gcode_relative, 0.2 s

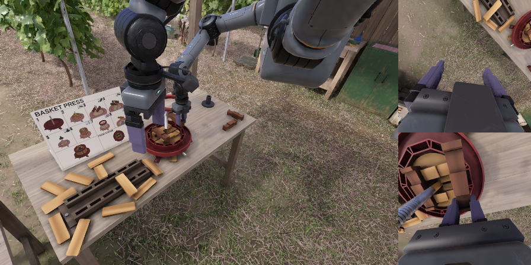R 407 -118 934, 0 0 -100, -56 -83 0, 27. L 324 425 1305, 0 0 -100, 0 -100 0, 94. Base. Camera 156 756 1610, 13 -76 -63, -97 -23 8

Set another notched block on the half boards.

T1 G91 G1 X10.9 Y23.3 Z-13.8 A-0.1 B0.1 C3.3 S0.0
